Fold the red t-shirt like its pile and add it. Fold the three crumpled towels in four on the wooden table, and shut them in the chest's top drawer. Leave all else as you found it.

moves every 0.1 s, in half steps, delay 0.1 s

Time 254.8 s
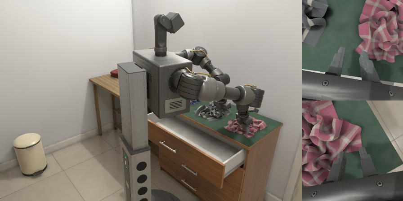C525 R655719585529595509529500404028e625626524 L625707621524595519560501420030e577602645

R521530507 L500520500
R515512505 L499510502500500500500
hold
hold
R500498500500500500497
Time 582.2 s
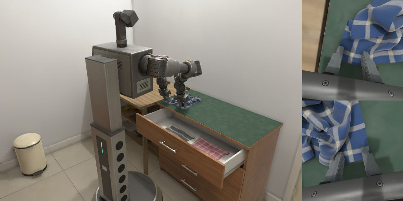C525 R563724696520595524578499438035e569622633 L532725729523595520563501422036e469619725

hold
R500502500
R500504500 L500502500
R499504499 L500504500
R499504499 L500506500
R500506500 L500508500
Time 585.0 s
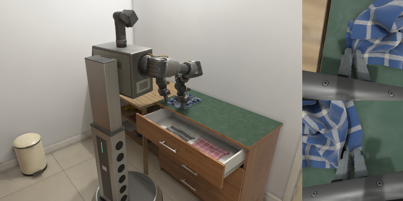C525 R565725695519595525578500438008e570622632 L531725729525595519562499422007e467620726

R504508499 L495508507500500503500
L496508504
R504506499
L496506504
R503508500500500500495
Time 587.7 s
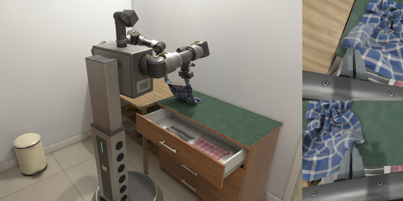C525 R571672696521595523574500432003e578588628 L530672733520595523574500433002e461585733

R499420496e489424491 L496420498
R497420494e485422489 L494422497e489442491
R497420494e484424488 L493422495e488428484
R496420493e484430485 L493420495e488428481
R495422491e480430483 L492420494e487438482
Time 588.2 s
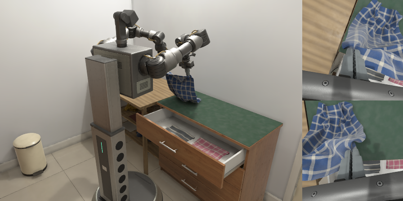C525 R570651695521595523574500432003e575570625 L528651733521595523574500433002e458570731

R495422491e478432482 L492420494e484438479
R495420491 L492422494e484432474
R495422491e477440481 L492422494
R493422490e473438479 L492422491
R493422490e473442479 L492420491e483446472
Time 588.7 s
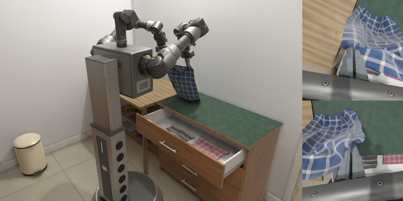C525 R569631693521595523574500432003e570553620 L526631731520595523574500433002e454553725

R492422488 L489422491e482438465
R491422487e470448479 L488422490e480444467
R488422487e464444476 L488424487e479448468
R487424485e464448476 L485424484e478444461
R484424482 L484424482e476446459
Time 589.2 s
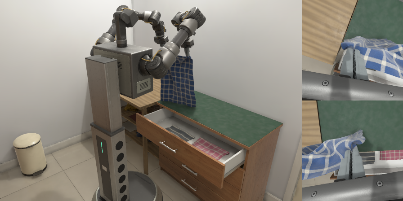C525 R567611690521595523574500432003e563539614 L523611728520595523574500433002e448539718

R482424481e463452474 L482424481
R481424479e456448472 L481424479
R481428479 L483428478e477454454
R482442484 L485442484e479460457
R489460488 L489458488
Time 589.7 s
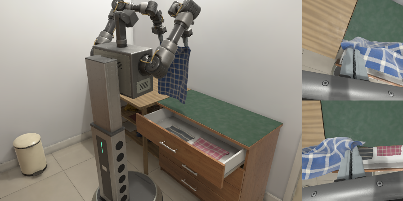C525 R562592685521595523574500432003e553526607 L519592723520595523574500433002e442526707

R496480496 L495480494
L500494500500498500500
hold
hold
hold
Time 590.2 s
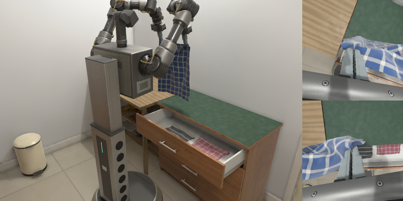C525 R561588684521595522574500432003e551524605 L518588722520595523575500433002e440523703

hold
hold
hold
hold
hold
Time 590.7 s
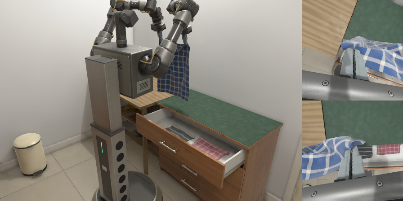C525 R561588684521595522574500432003e551524605 L518588722520595523575500433002e440523703

hold
hold
hold
L500500500
hold
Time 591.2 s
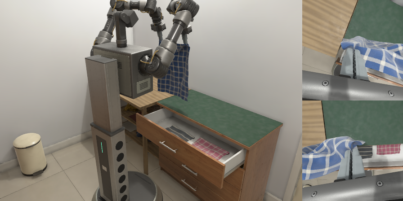C525 R561588684521595522574500432003e551524605 L518588722520595523575500433002e440523703

hold
hold
hold
hold
hold
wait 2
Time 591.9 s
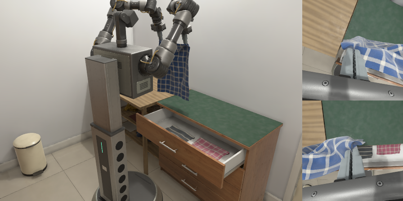C525 R561588684521595522574500432003e551524605 L518588722520595523575500433002e440523703

hold
hold
hold
hold
hold
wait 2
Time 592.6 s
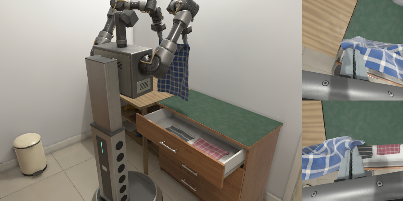C525 R561588684521595522574500432003e551524605 L518588722520595523575500433002e440523703

hold
B500500504
B500500511
B500500520
B500500527
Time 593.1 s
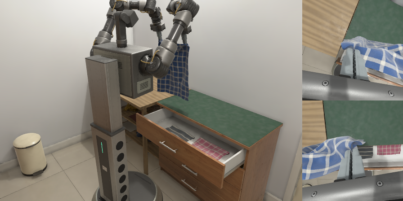C525 R560588686520595523575500434003e551524607 L516588723520595524576500435002e439523703

B500500533
L496500501 B500500539
L496500501 B500500546
R497498500 B500500552
B500500558
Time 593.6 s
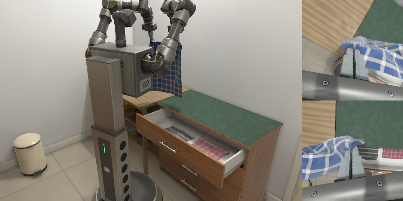C525 R546588701517595525583500445003e549524620 L497588732516595526584500446002e426523702

R497498502499498498500 B500500563
B500500568
B500500573
R497500499 B500500576
B500500580
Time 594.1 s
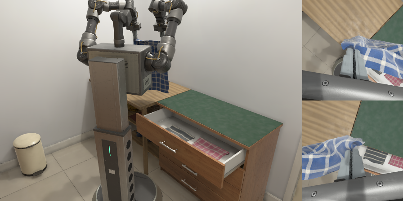C525 R518588722511595528594499467003e540524643 L463588741510595529595500468002e402523694

L497498499 B500500582
B500500586
B501500588
B501500589
B500500589
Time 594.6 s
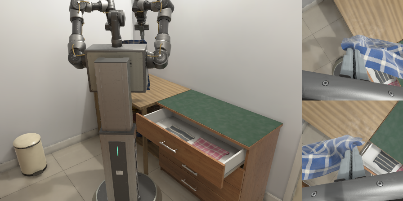C525 R477588738502595530600499497003e522524669 L419588739500595531600500498002e375523677

B500500587
B500500586
B500500586
B500500585
B500500583
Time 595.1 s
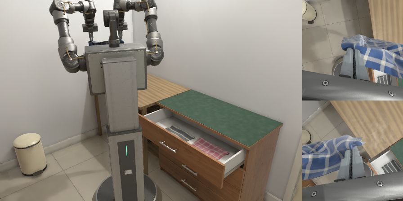C525 R432588741492595529596499528003e496524689 L377588724491595529596500529002e354523651

B500500579
B500500574
B501500571
B500500565
B500500560
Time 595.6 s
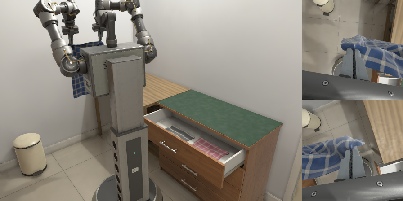C525 R393588731485595526585499553003e468524700 L344588700483595526584500554002e342523623

R502500501499500502500 L502500501 B500500555
R503498500 B500500549
L502500501 B500500542
B500500536
R504500501 B500500530
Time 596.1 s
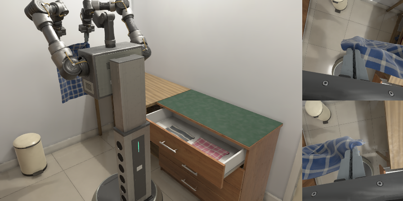C525 R370588720480595523574500568003e449524703 L328588680479595522573500568002e340523603

L503500503 B500500522
B500500515
R503500503 B500500508
B503500502
B511500499
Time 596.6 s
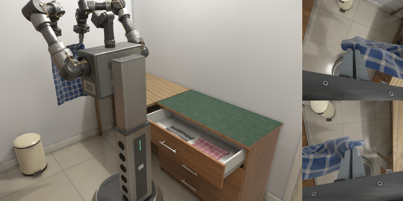C525 R363588715478595521569500572003e441524703 L323588673478595521569500573002e340523595

L500500503 B523500499
B534500500
B544500501
B552500501
B559500501
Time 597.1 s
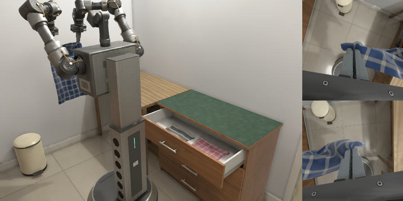C525 R352588726478595521569500572003e432524712 L312588684477595521569500573002e330523605

B565500500
B567500500
B568500500
B566500500
B563500500
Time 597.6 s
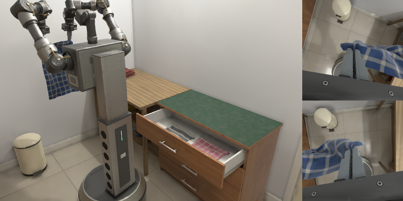C525 R327588750478595521569500572003e408524735 L287588708478595521569500573002e306523628

B559500500
B552500500
B543500500
B533500500
B522500500
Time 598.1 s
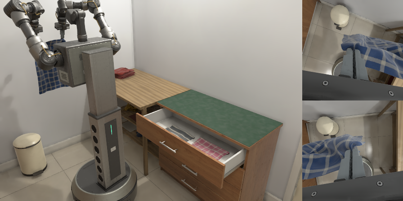C525 R307588769479595521569500572003e387524755 L267589728478595521569500573002e286523648

B511500500
B503500497
B501500492
B502500484
B504500476
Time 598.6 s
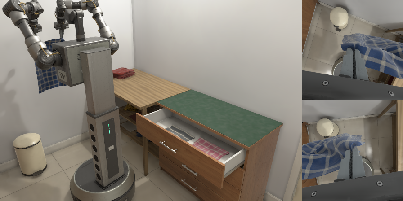C525 R306588772478595522570500571003e383524759 L266588731478595521570500572002e281523653

L499502507 B505500469
R500502508 B507500463
R503500503 L503500503 B508499456
B509499450
R504498498 B510499445
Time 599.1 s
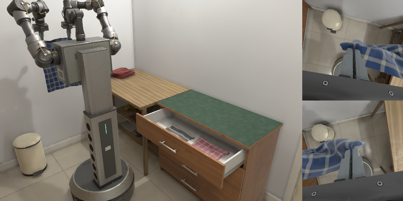C525 R320588785482595524579500561003e394524761 L274588749481595524578500562002e280523667

R503500500500502500500 B511499441
R502500501 L501500503500502500500 B512499435
B512499431
B513499426
B514499421
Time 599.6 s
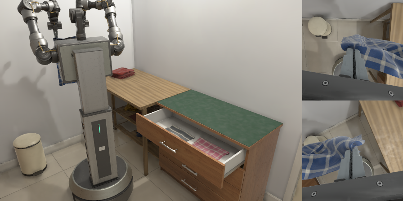C525 R348588802488595528591500541003e414524762 L296588778487595528591500542002e282523695

B515499419
R502500501 B516499417
B516498414
B516498413
B515498413
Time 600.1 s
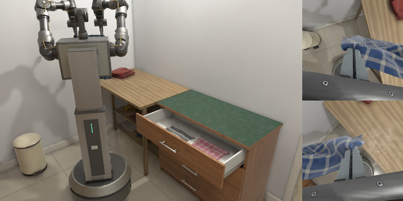C525 R389588813497595530599500511003e440524755 L332588806496595530599500512002e294523731

R504498496 B516498414
L502498496 B516498413
B516498413
B515498417
B515498418
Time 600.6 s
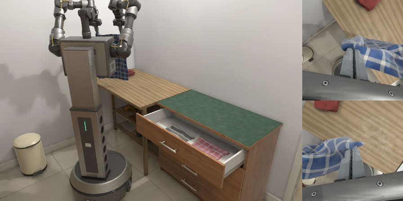C525 R434588811506595530598500480003e464524740 L378588822506595530598500481002e318523763

B514498420
L499498498 B513498423
B513498427
B513498432
R498500501 B511498437
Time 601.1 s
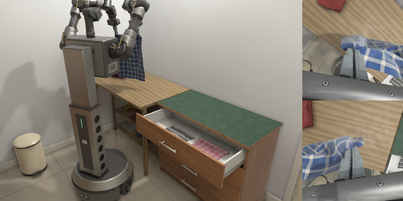C525 R472588797514595527588500453003e481524721 L421588824514595527589500454002e348523784

B510498442
B509499447
L496498498 B508499453
R497498500 B507499459
B506499465
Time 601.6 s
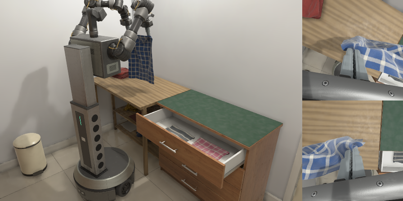C525 R495588782519595523578500437003e489524705 L450588818519595524578500438002e372523794

B505499471
L497500503 B503499479
B502499486
R496498501 B501499492
L494498500
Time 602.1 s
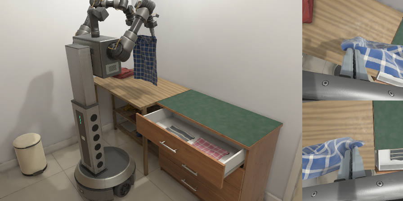C525 R503588775521595522572500431003e491524697 L461588814521595523573500432002e382523797

hold
hold
hold
B500500500
hold
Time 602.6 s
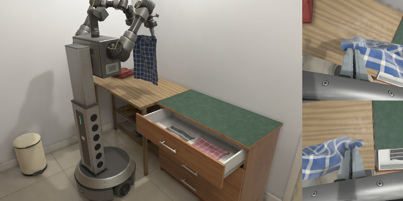C525 R503588775521595522572500431003e491524697 L461588814521595522573500431002e383523797

hold
hold
hold
hold
hold
hold
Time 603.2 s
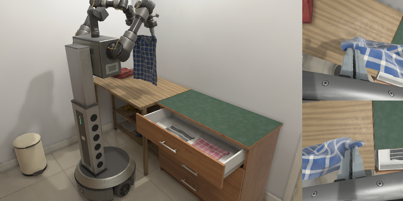C525 R503588775521595522572500431003e491524697 L461588814521595522573500431002e383523797

hold
hold
hold
hold
hold
R505502490500494500500 L495502486500496500500
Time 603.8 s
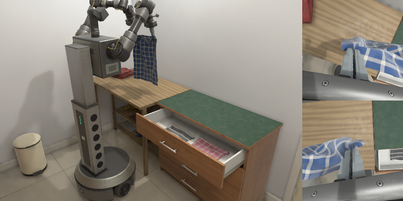C525 R503588775521595522572500431003e491524697 L461588814521595522573500431002e383523797

R509504480500488500500 L490504469500490500500
R514506471500484500500 L486506450500484500500
R518508467500482500500 L485508437500480500500e498484474
R519512465501478501500 L485510432500478500500e501478463
R518514467501476501500 L485512434500478500500e505482465
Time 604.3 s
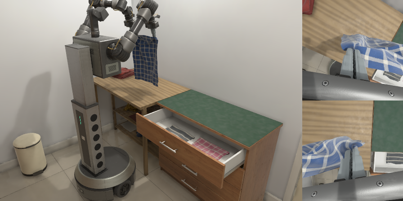C525 R506589769518595524580500440003e496524691 L458590804518595525581500441002e382521795

R516514468500478500500 L486514436500478500500
R516514471500478500500 L489516439499478501500
R516516474500478500500 L490516440499478501500
R516516476500478500500 L492516439500478500500
R518518478500478500500 L493516438500478500500e522494465
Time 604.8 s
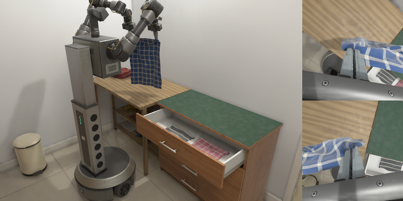C525 R510593762513595528591501458003e505527680 L455593787513595528591500458002e385519787

R518518478500478500500 L495516439499480501500e518488452
R516518479501478499500 L496518440499480501500e523490451
R515520481500478497500 L497522439501478501500
R516522482499478499500 L499524441500478500500
R516524482499478499500 L502524441499478501500
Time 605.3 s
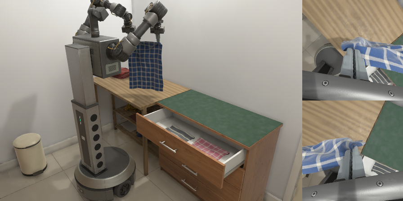C525 R514598757507595530597500476003e511531673 L454598771508595531597500476002e391517777

R516524485500480500500 L503524442499478501500
R516526485500480500500 L506526439500478503500
R515526486500478500500 L507528438500480503500
R513526488500478497500 L507528441500480500500
R510522490500484497500 L507524452500484500500
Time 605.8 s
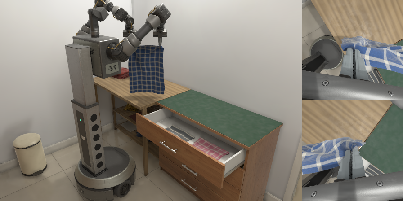C525 R518605753501595531600501495003e516535668 L456605756502595531600500495002e402520767

R507516496500490500500 L505516468499488501500
R503508500500494500500 L502508484499494501500
R501502501
hold
hold
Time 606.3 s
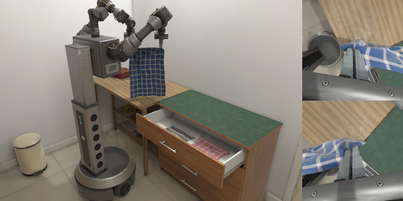C525 R519608752499595531600501503003e518538666 L457608750500595531600500502002e407523763

hold
hold
R502504514 L500506514
R501510530 L498512530
R499518545 L496520545
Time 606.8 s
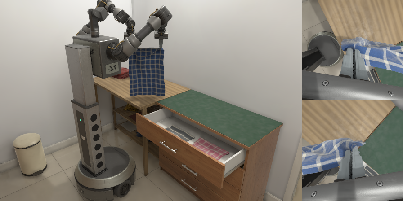C525 R519609753499595531600501503003e519538667 L457609751500595531600500502002e407523763

R500522555e491502552 L496524554e496506537
R500526558 L496528556
R500526555500500497500 L494528555
R500528552 L496530554
R501530551 L497530552500500503500
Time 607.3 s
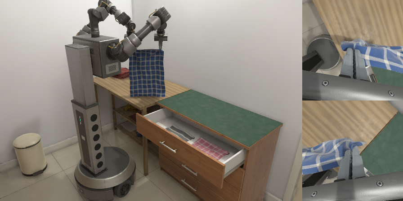C525 R518615766499595530600500503003e517540680 L456615764500595531600500502002e407525773

R501532551 L497532552
R501532551 L497534552
R501532551 L496536551
R500534550 L496536548
R500538547 L496538548
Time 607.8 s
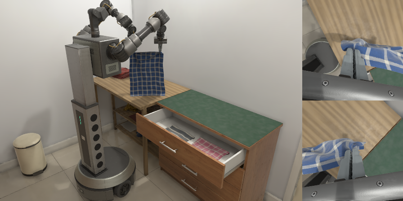C525 R518623778499595530600500503003e516545693 L456624777499595531600500503002e407530783

R502540545 L496540548
R502540545 L496542545
R502540545 L496542545e502522528
R502542545 L496542545
R502542545 L494542547
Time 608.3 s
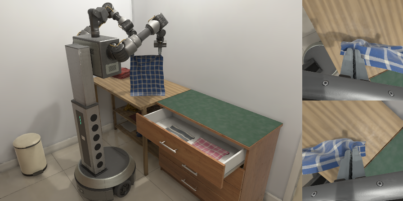C525 R518634790499595530600500503003e515552705 L456634788499595531600500503002e409536791

R502542545 L496542545
R503542544 L497544547
R503542544 L497544547
R502540545 L496542545
R500540544 L495542544
